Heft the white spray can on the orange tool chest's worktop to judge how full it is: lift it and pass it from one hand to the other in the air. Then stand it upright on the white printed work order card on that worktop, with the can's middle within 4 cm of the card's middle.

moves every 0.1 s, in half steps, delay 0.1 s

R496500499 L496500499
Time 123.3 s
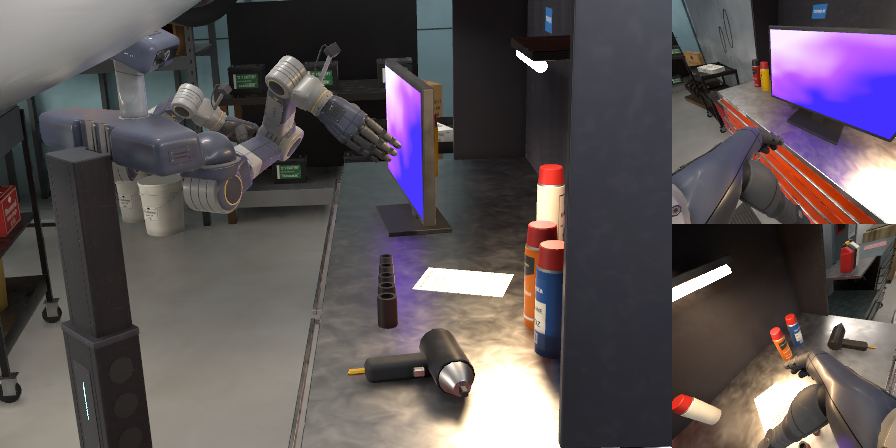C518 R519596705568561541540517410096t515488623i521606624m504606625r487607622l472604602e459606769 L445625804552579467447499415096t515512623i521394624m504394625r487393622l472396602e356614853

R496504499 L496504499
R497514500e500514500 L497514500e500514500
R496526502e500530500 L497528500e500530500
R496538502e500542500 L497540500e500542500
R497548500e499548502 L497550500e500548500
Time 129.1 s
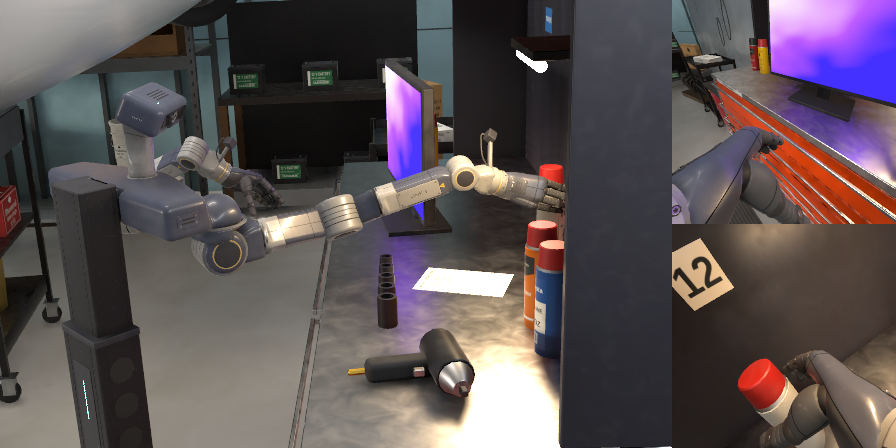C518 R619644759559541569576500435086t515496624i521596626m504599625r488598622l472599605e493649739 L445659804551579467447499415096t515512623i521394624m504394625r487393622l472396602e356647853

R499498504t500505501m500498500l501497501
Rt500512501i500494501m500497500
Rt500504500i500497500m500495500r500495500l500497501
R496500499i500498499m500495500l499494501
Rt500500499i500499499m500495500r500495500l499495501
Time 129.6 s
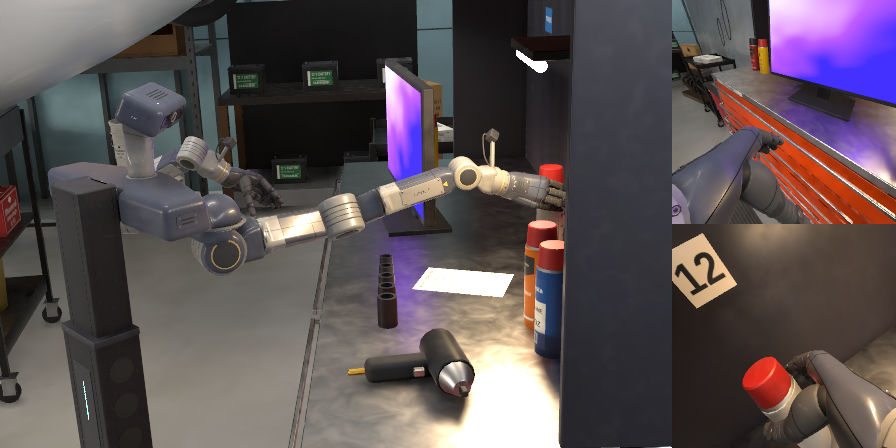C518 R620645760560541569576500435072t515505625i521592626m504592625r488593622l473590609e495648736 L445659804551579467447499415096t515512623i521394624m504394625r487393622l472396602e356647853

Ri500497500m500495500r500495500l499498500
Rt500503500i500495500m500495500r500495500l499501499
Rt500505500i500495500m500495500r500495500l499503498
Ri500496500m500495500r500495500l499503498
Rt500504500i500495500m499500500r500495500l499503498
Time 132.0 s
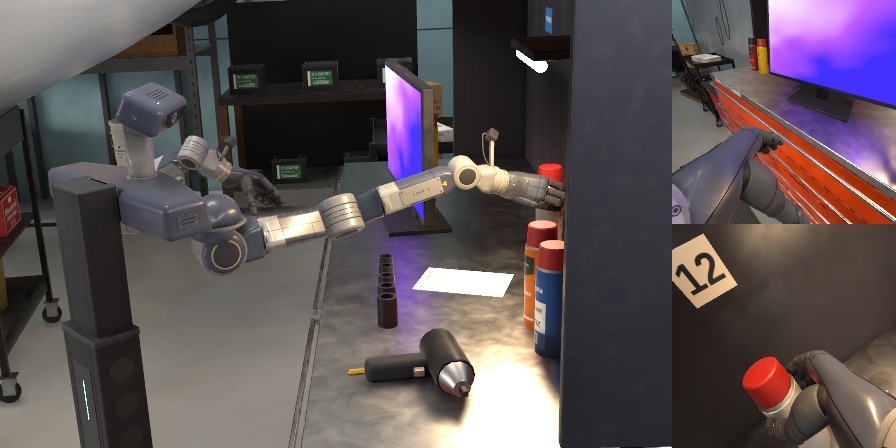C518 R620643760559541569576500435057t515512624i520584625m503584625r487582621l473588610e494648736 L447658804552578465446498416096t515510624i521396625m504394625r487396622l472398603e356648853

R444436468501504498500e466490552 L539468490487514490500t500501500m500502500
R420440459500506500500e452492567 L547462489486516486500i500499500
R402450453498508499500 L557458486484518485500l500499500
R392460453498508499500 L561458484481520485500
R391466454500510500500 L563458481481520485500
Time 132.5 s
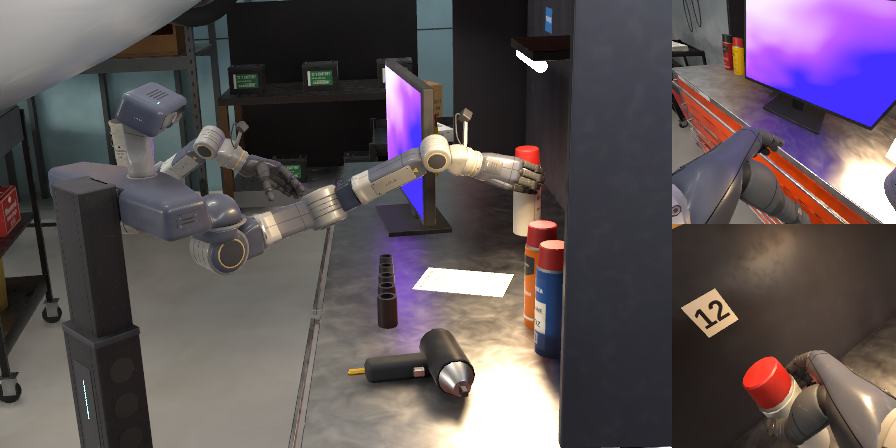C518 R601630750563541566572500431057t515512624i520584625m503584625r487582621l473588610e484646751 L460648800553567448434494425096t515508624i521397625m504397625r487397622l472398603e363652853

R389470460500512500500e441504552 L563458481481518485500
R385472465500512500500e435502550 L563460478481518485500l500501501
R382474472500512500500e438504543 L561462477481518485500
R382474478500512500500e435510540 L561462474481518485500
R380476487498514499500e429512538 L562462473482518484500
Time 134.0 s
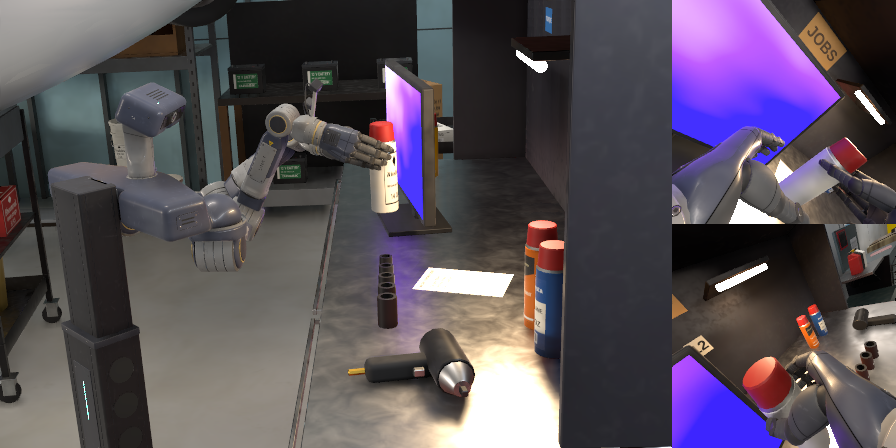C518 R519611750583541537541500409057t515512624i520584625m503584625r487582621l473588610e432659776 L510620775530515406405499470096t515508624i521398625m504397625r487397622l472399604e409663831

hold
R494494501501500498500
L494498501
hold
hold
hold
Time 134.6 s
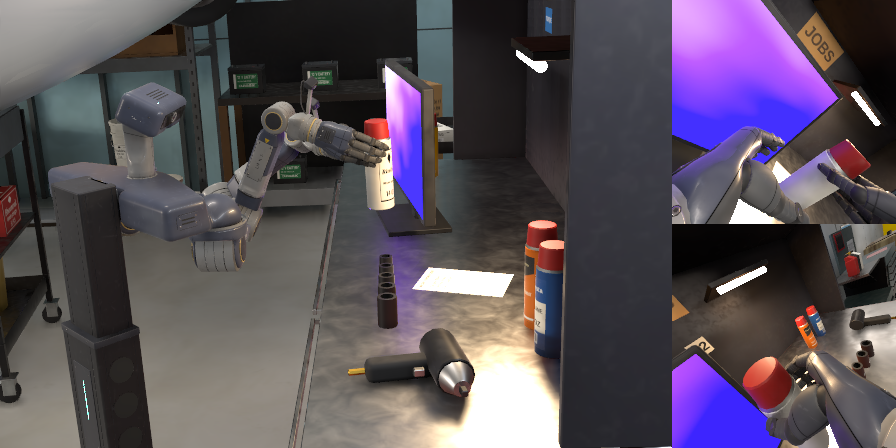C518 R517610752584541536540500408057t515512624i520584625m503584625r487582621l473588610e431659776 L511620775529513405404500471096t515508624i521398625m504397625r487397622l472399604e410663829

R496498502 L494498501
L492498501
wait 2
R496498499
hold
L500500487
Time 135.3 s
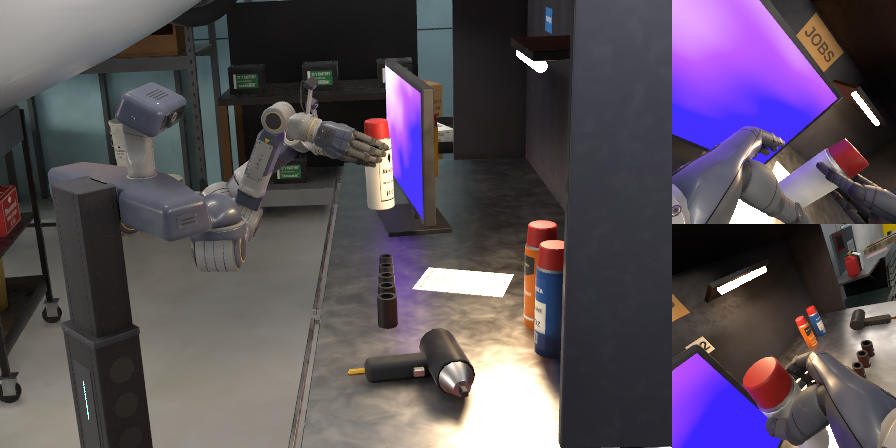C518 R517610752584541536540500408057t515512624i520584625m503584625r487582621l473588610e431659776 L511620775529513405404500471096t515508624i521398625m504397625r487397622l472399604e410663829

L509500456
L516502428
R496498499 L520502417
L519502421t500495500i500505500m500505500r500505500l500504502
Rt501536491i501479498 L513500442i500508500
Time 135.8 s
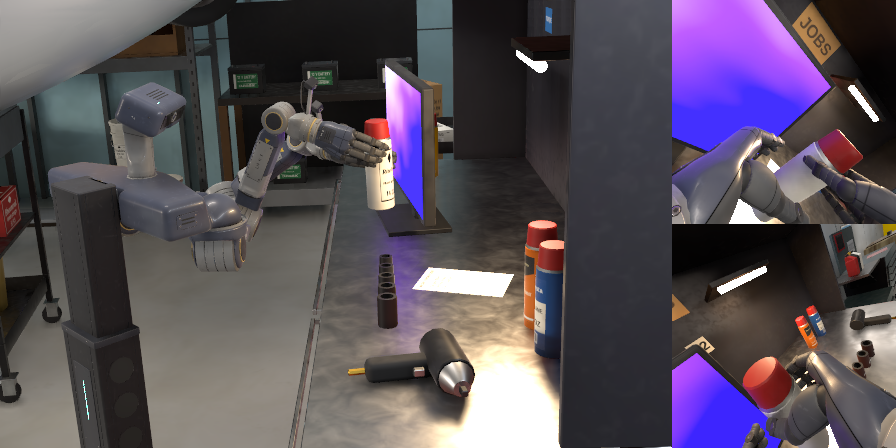C518 R517610752584541536540500408057t515512624i520584625m503584625r487582621l473588610e431660776 L515620762529513405404500471096t515508624i521398625m504397625r487397622l472399604e415661824

L506500464t500495500i500504500m500505500r500505500e513498480
Lt500499500i500499500m500501500r500504500l501502501e507504488
L497500498t500489501i500504500m500504500
Lt500498500i500499500m500501500
Lt500491500i500504500m500503500r500504500l500504502
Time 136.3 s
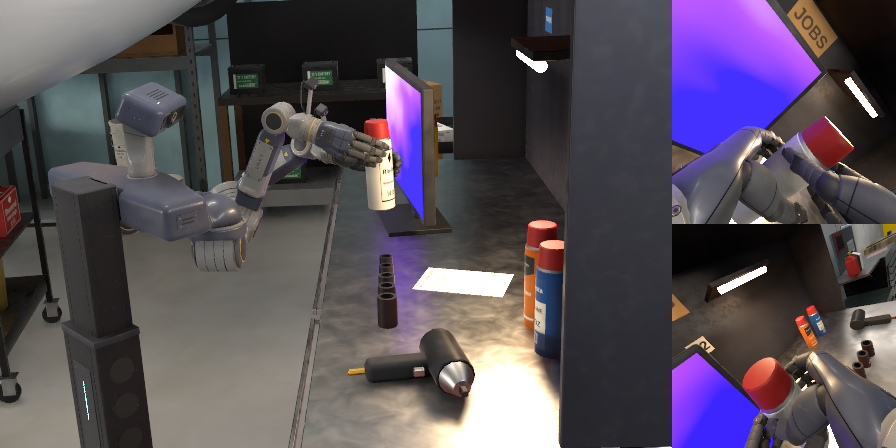C518 R517611752584541536540500408057t513512624i521584625m503584625r487582621l473588610e431660776 L518620753529513405404500471081t515500625i521405626m504403625r488405622l472403606e418660820

Rt504536491 Lt500499499m500505500r500505500
Lt500498499r500505500l500504502
Lt500497500i500503500m500505500r500505500l500504501
Lt500495500m500505500r500505500l500504501
Lt500495500i500503499m500505500r500505500l500504500
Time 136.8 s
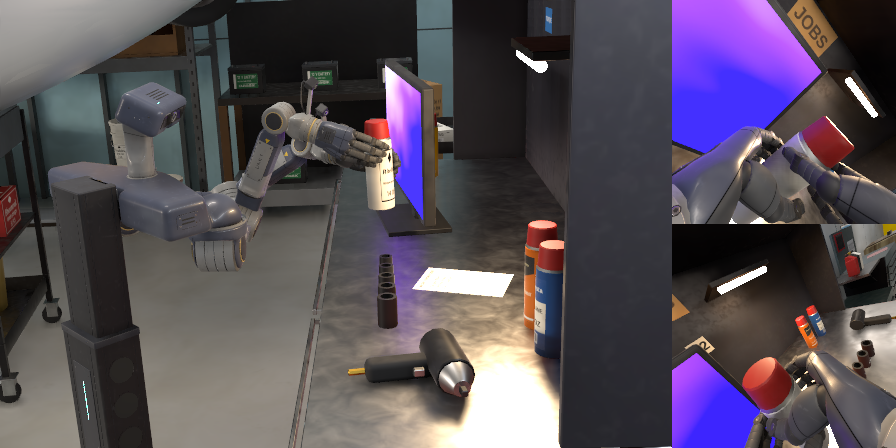C518 R517611752584541536540500408057t514512624i521584625m503584625r487582621l473588610e431660776 L518621753529513405404500471070t515494624i521409626m504410625r488411621l473410609e418660820

Lt500496500i500503500m500505500r500499500l499501499
Lt500496500i500504500m499500500r500499500l499499499
Lt500496500i500505500m500499500l499497498
Lt500501500i500499500l499497498
Lt501488499i500506500m500505500r500502500l499499498
Lt502474496i500513500m500509499r500504500
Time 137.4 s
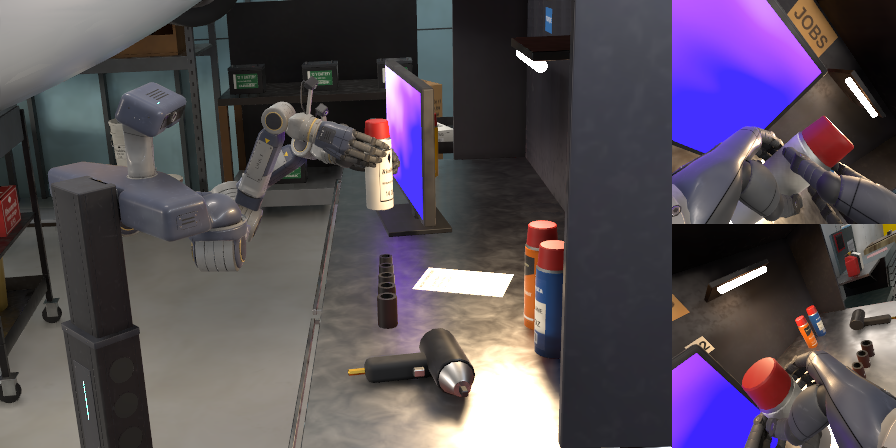C518 R517611752584541536540500408057t514512624i521584626m503584625r487582621l473588610e431660776 L518621753529513405404500471061t515489624i521413625m504412625r488412622l473417611e418660820

Lt503464491i500519498m500511498r500505500l500495499
Lr500505500l500499500
Rt504537491i499479497 Lt502465491i499521498m500513498l500501500
Lr500505500l500499500
hold
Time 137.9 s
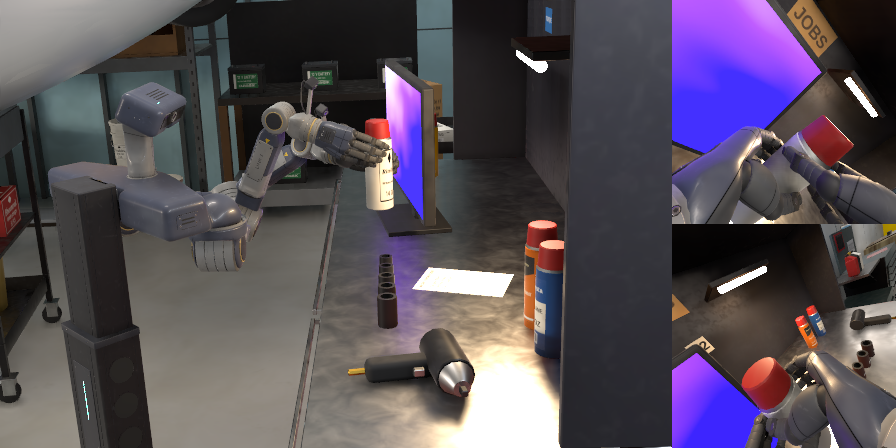C518 R517611752584541536540500408057t514512624i521584625m504584625r487582621l473588610e431660776 L518621753529513405404500471057t516486624i521414625m504414625r487414622l473417611e418660820

hold
Rt502523497i500487499m501492499r501497500
Rt500504500i500498500m500499500r500499500
Rt500499500i500501500m500501500r500501500
Rt500498500i500503500m500503500r500503500l500503499
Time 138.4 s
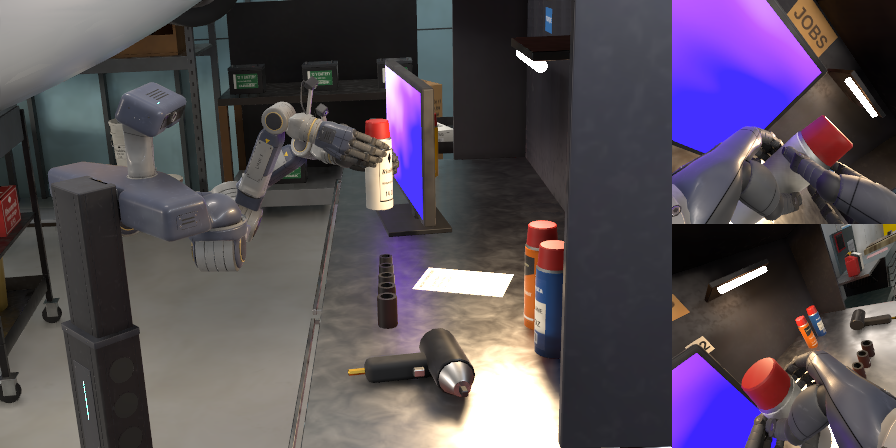C518 R517611752584541536540500408059t514511625i521584625m504584626r487582621l473588610e431660776 L518621753529513405404500471057t515486624i520414626m503414625r487414622l473413610e418660820

Rt501498500i500504500m500504500r500504500l500504499
R496500499t501493500i500506500m500506500r500506500l500507498
Rt501491500i500507500m500506500r500507500l500508497
Rt500494500i500503500m500502500l500504498
Rt500498500i500499500l500501500
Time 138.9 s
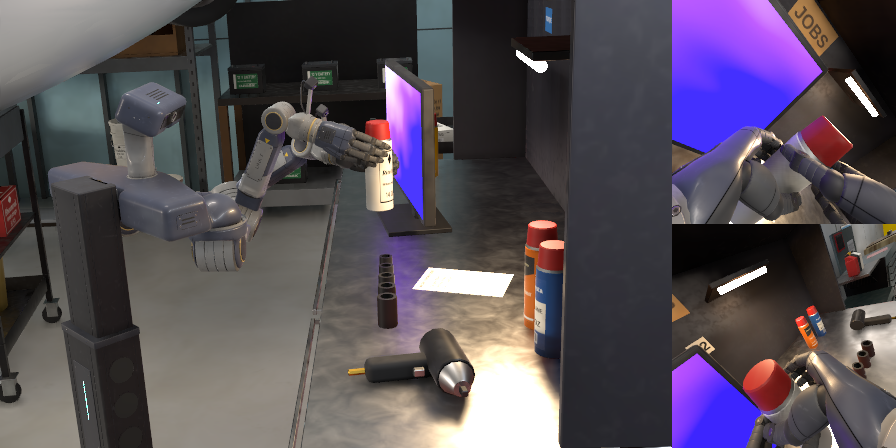C518 R517610752584541536540500408074t515503625i521592626m503591626r487589621l473594607e431660776 L518621753529513405404500471057t515486624i520414626m503414625r487414622l473413610e418660820

Rt500501500l500498501e531514496
Re560524492
Re561526490
R493498499t500495500i500505500m501505500r500505500l499504498e556514488
R478486493t500489500i500508501m501511500r500511500l499508496e529498495
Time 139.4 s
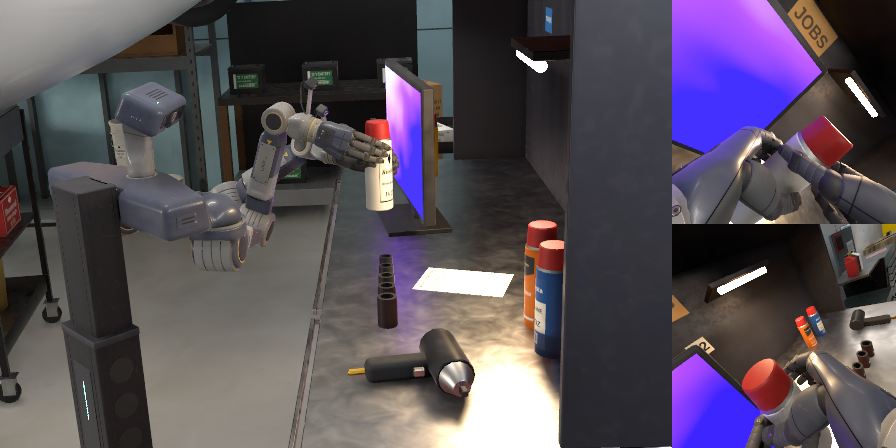C518 R517610752584540536540500408075t515502625i521591626m503591626r487592621l473593608e440663775 L518621753529513405404500471057t515486624i520414626m503414625r487414622l473413610e418660820

R457474484i500507500
R431458474i500505499
R421448458500502500500
R447458432497514500500
R481472408494524501500
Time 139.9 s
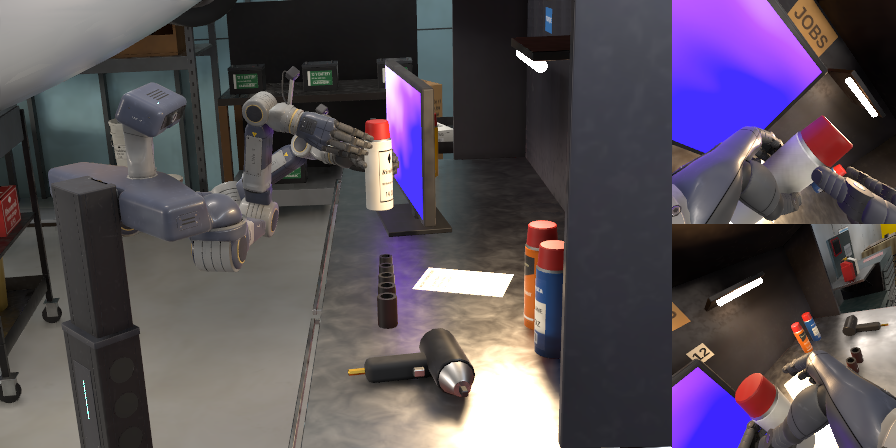C518 R505602746584540536539500408093t515492624i521598627m504602626r487603621l473598606e441656775 L517621753529513405404500471057t515486624i520414626m503414625r487414622l473413610e418660820

R505484394493530499500
R513488393493534499500
R512490395491534498500e555488482
R511490396491534498500e555490479
R511490396494536498500
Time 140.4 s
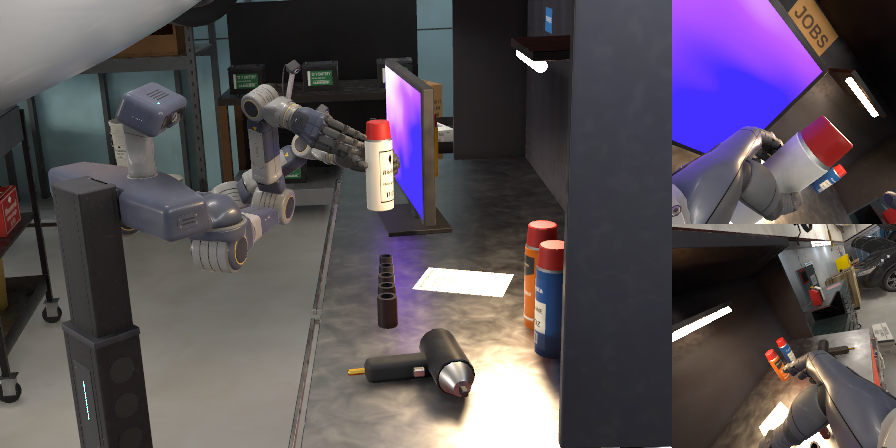C518 R506597718590542509513494401094t515491624i521598627m504602626r487603621l473598606e453649772 L518621753529513405404500471057t515486624i520414626m503414625r487414622l473413610e418660820

R512490397492536497500
R514492396491536498500
R515492394493534499500
R514490396491536498500
R514490396491536498500e565508450
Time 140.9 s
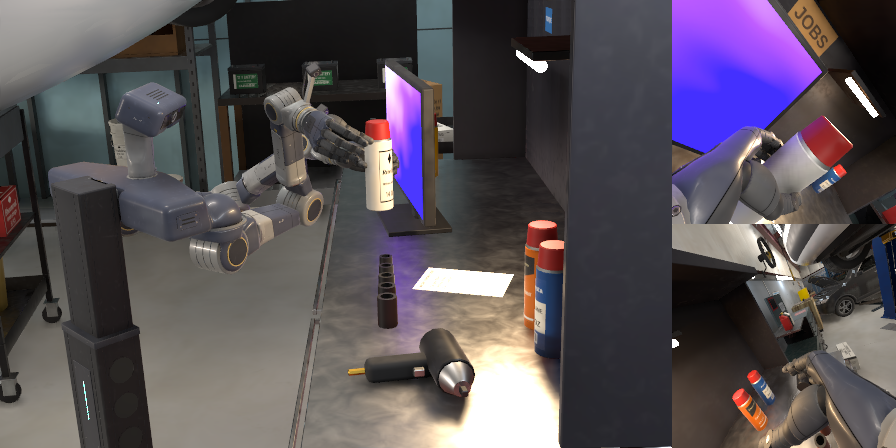C518 R510595688588541477481487403094t515491624i521598627m504602626r487603621l473598606e471647763 L518621753529513405404500471057t515486624i520414626m503414625r487414622l473413610e418660820

R514492396491536498500e561506446
R514492396492536497500
R512490397492538497500
R514490396491538498500
R512490395491538498500
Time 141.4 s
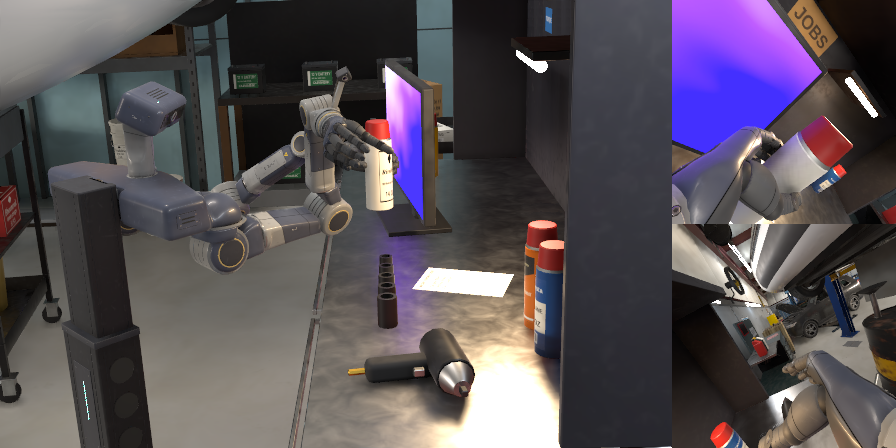C518 R515593658575537446449481416094t515491624i521598627m504602626r487603621l473598606e488648746 L518621753529513405404500471057t515486624i520414626m503414625r487414622l473413610e418660820

R512492395491538498500
R509490395491538498500e539508409
R508490397491536498500
R508488397491536498500
R507490398491538498500
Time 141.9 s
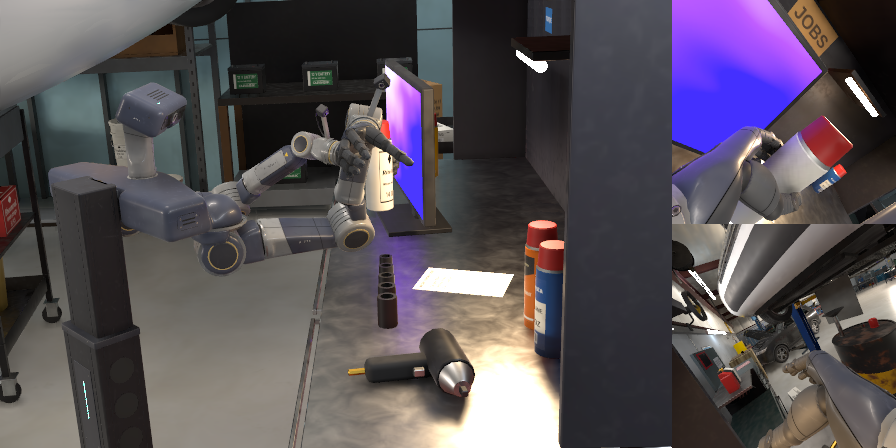C518 R518590628551531420423475441094t515491624i521598627m504602626r487603621l473598606e500650722 L518621753529513405404500471057t515486624i520414626m503414625r487414622l473413610e418660820

R507490398491538498500
R506488403491536498500
R502488417491530498500
R498492438494524498500
R498494468
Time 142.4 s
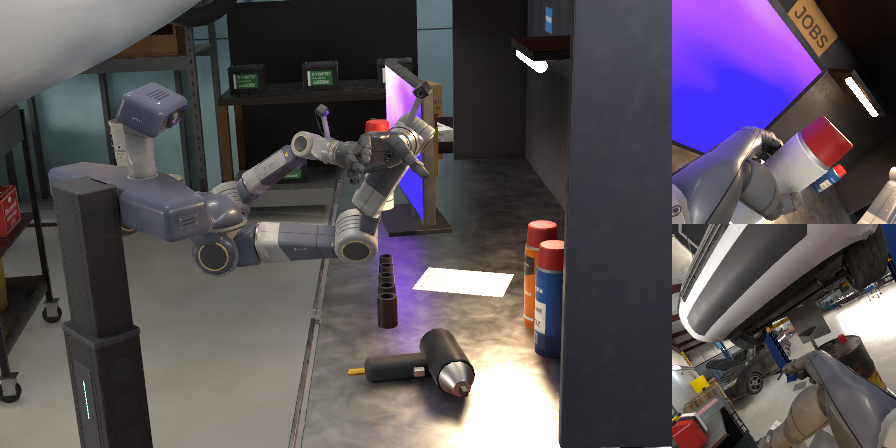C518 R520587601521524405408473473094t515491624i521598627m504602626r487603621l473598606e502646692 L518621752529513405404500471057t515486624i520414626m503414625r487414622l473413610e418660820

R496496492498504499500 Lt501465490m502512498
hold
hold
hold
Lt504465491
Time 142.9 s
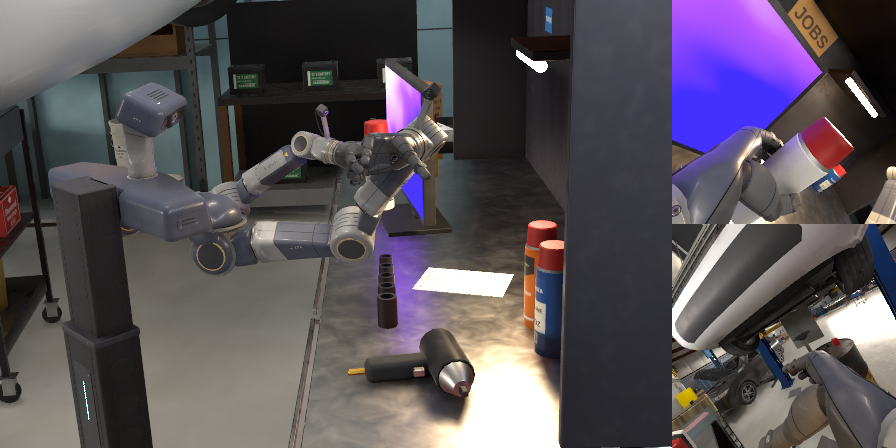C518 R520586597515522404406473479094t515491624i521598627m504602626r487603621l473598606e501643687 L518621753529513405404500471057t513486624i520415626m504414625r487413622l473413610e418660820

hold
R496500499
hold
hold
R494500501 Lt505464491m500512498
hold
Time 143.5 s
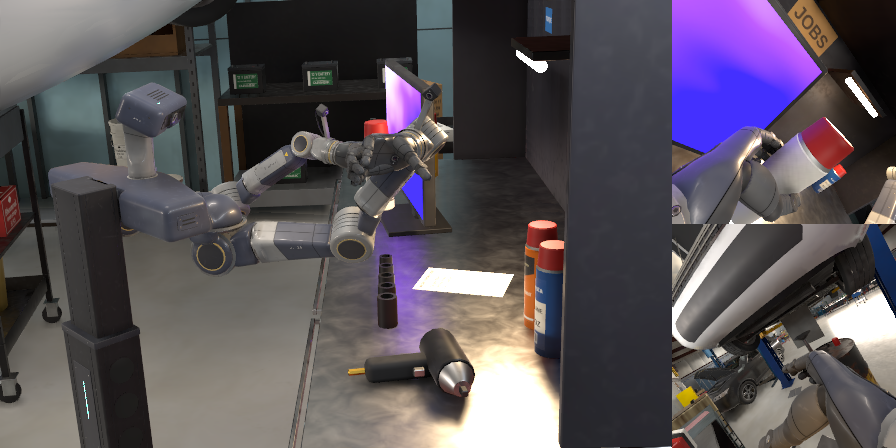C518 R520587596516522404406473479094t515491624i521598627m504602626r487603621l473598606e501643687 L518621753529513405404500471057t513486624i520415626m504414625r487413622l473413610e418660820

L499498492500494500500
L509500476500484500500
L520500455500476500500
Re500498497 L531502435500468500500e528464458
Re500498497 L542504421500464500500e540470430
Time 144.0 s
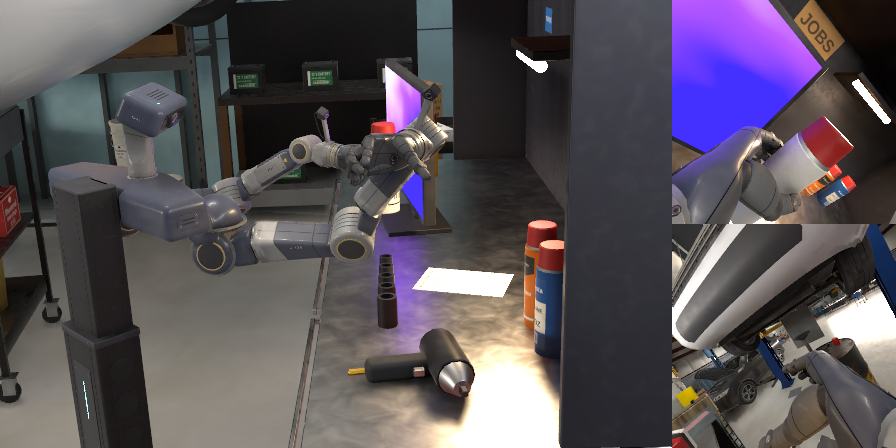C518 R520587597516522404406473479094t515491624i521598627m504602626r487603621l473598606e501643687 L522621746541514410409499458057t514486624i520415626m504414625r487414622l473413610e419656819

L551504416499464502500
L560510418497468500500
L562520422498474499500
L560536430499480502500
L558552439499486502500t505464491e515472392
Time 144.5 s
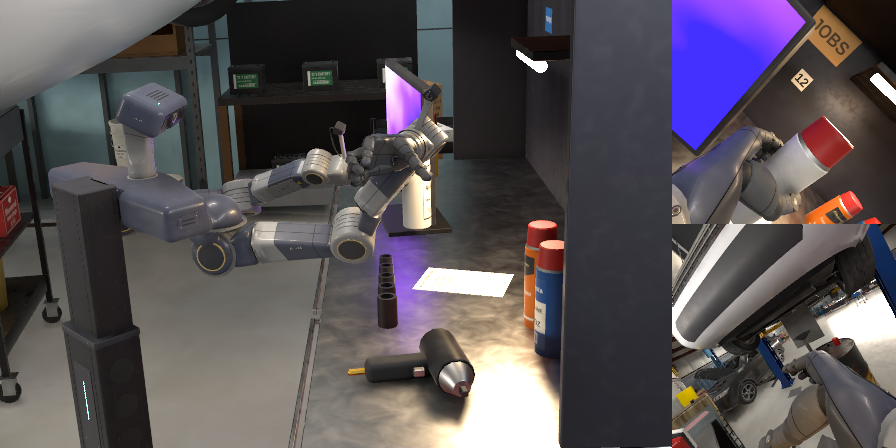C518 R520587596516522404406473479094t515491624i521598627m504602626r487603621l473598606e501643687 L539625725564513424424498435057t514486624i520415626m504414625r487414622l473413610e429651795

L553570453499492502500e506474405
L543578468500494500500e500490413
L531582481e500504423
L519570489e496512438
L510554497
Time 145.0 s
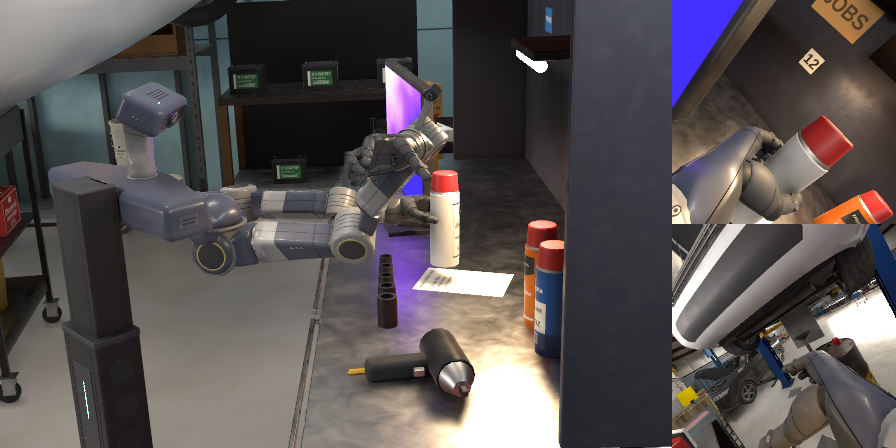C518 R520587596516522404406473479094t515491624i521598627m504602626r487603621l473598606e501643687 L553645714568513428427497431057t515486624i520415626m504414625r487414622l473413610e431647772

L502538501500500500500
L496526502
L493516502
L493506502
L492500501
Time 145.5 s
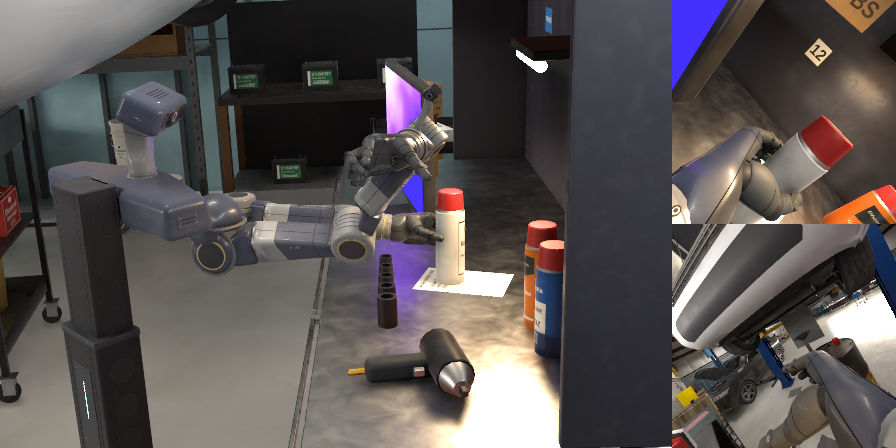C518 R520587596516522404406473479094t515491624i521598627m504602626r487603621l473598606e501643687 L555654713568513428427497431057t515486624i520415626m504414625r487414622l473413610e430651766

hold
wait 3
Lt502473495i500515499m501509499r500504500
Lt501491499i500505500m500503500r500501500
Lt500501500i500499500m500499500r500499500
Lt500502500i500498500m500498500r500498500l500498499
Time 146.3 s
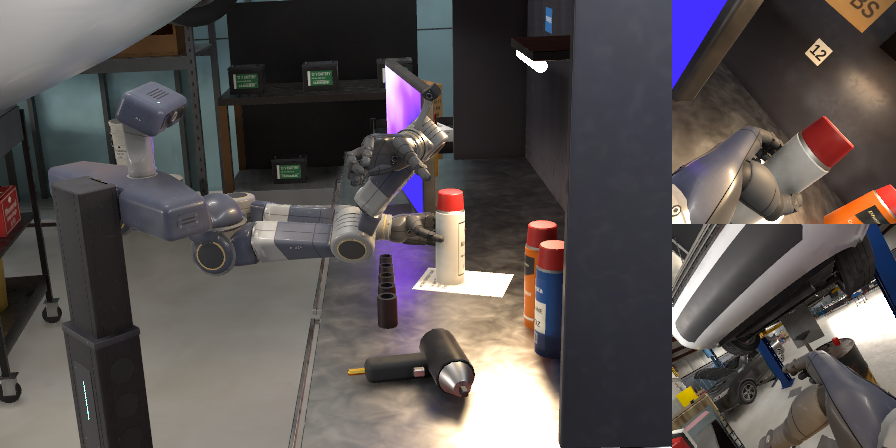C518 R520587596516522404406473479094t515491624i521598627m504602626r487603621l473598606e501643687 L555654713568513428427497431059t515488624i520414626m504414625r487414622l473413610e430651765

Lt501502500i500496500m500496500r500496500l500496499
Lt501503500i500496500m500496500r500495500l500495498
Lt501511500i500492500m500493500r500493500l499490496
Li500496500m500497500r500497500l499493497
Lt500505500i501500500m500501500r501501500l499495498
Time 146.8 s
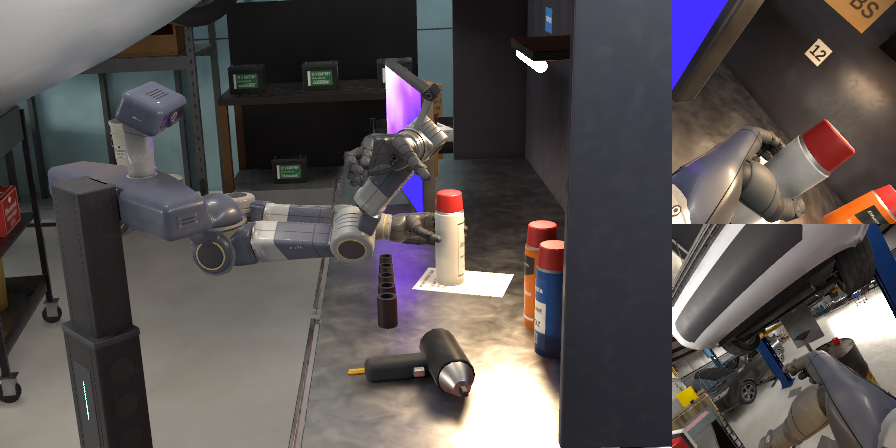C518 R520587596516522404406473479094t515491624i521598627m504602626r487603621l473598606e501643687 L555654713568513428427497431075t515497625i520406626m503407625r487406622l473408608e430651765

Li501503500l499499500
Lt500498500
hold
L489498504t500504500i500495500m500494500r500494500l500495498
L480492515t500510500i500492500m500489500r500490500l500492496e506488541
L469486529r500490500l500493496e508482573
L454482545i500495500e500476600
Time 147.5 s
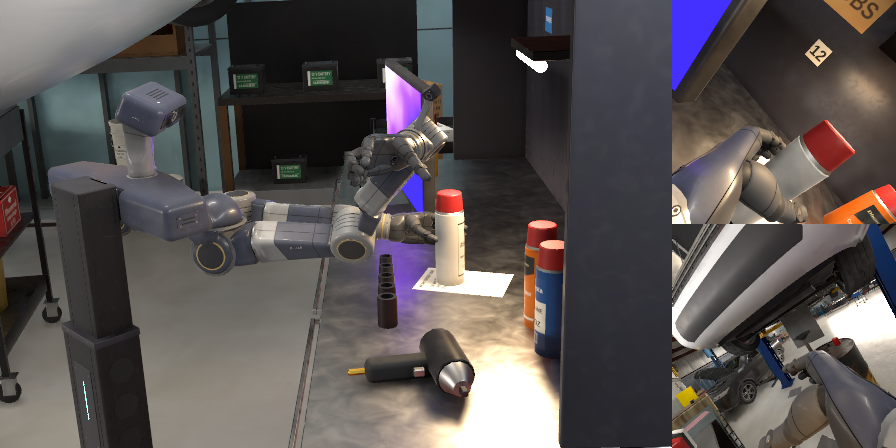C518 R520587596516522404406473479094t515491624i521598627m504602626r487603621l473598606e501643687 L554653714568513428427497431086t515504625i521403626m503403626r488402622l472403606e431650770

L441476555i500497500e493478609
L436476559
L434474555
L440482544
L450488531
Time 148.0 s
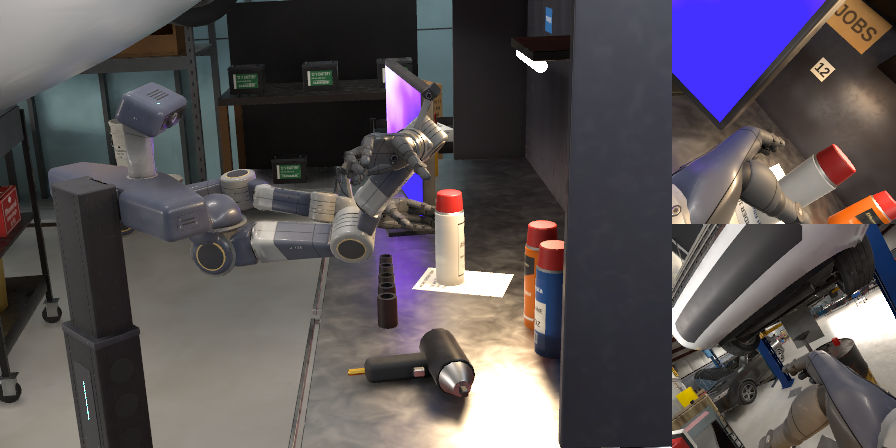C518 R520586597515522404406473479094t515491624i521598627m504602626r487603621l473598606e501643687 L539647728568513428428497431095t515508624i521398625m503398625r488397622l473402605e428644798

L469494516
hold
hold
hold
hold
